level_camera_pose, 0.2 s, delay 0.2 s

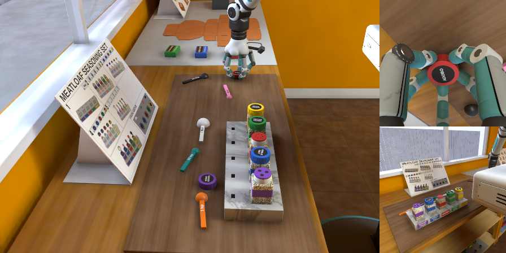R 166 632 1401, 0 100 0, -100 0 -1, 40, tips 0 -27 145, 26 -9 145, 17 23 146, -17 23 146, -26 -8 146. Base. Camera 660, -2 53 85, 100 4 0
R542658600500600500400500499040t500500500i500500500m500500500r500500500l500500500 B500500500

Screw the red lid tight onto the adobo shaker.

R541651579500600500406500465025t500512494i484506492m488485491r511484491l520506490
